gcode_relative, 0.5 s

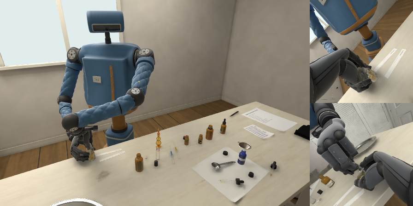R 457 79 947, 1 95 -30, 100 -1 1, 31, tips 18 21 124, 25 69 125, 6 70 124, -14 67 121. L 457 81 992, 0 0 -100, 89 46 0, 14, tips 20 -31 124, 25 -63 125, 6 -58 123, -14 -43 56. Camera 1040 618 1537, -87 -27 -40, -29 96 -1

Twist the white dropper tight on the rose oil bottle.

T1 G91 G1 X0.0 Y0.0 Z0.0 A0.0 B0.0 C0.0 S16.4
T2 G91 G1 X0.1 Y1.0 Z-0.7 A0.0 B0.1 C-3.9 S0.1
T2 M100 (thumb) -1.7 0.6 0.0
